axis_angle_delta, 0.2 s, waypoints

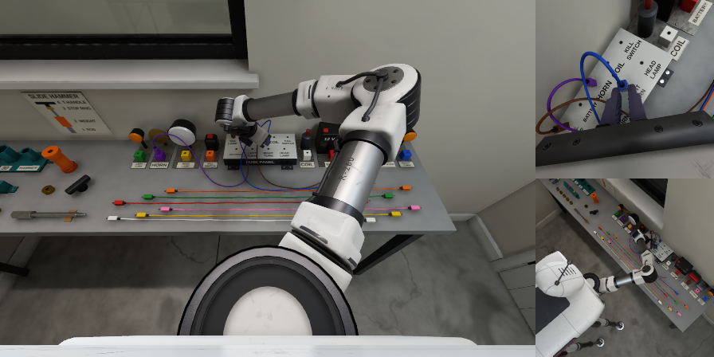R 790 10 898, 39 -40 -83, -71 -70 0, 13. Base. Head 0 55. Camera 242 0 1449, 57 0 -82, 0 -100 0

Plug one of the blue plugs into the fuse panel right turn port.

position: 0.4 -0.4 -1.9; rotation: -0.53 -0.61 0.59 1.2; gripper: 0.0
base: 0.0 0.0 0.0
head: -0.1 0.0
